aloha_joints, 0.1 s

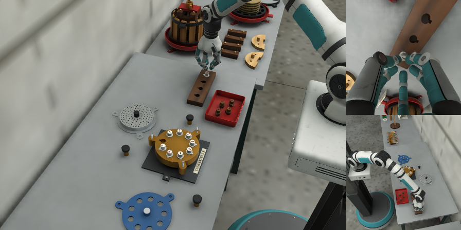R joints 37 59 75 0 47 -15, 577 -383 85, -1 0 -100, 93 -37 -1, 24, tips 0 -20 147, 19 -6 147, 12 16 146, -12 16 146, -19 -6 147. Torso joints 833. Base. Camera 230 870 1010, 27 -67 -69, -92 -39 2
[0.638, 1.030, 1.300, 0.000, 0.817, -0.256, 0.15, 0.000, -0.020, 0.147, 0.019, -0.006, 0.147, 0.012, 0.016, 0.146, -0.012, 0.016, 0.146, -0.019, -0.006, 0.147, 0.833, 0.000, 0.000, 0.000]

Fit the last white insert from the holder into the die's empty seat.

[0.638, 1.032, 1.300, -0.001, 0.808, -0.255, 0.15, 0.000, -0.020, 0.147, 0.019, -0.006, 0.147, 0.012, 0.017, 0.146, -0.012, 0.016, 0.147, -0.019, -0.006, 0.147, 0.833, 0.000, 0.000, 0.000]
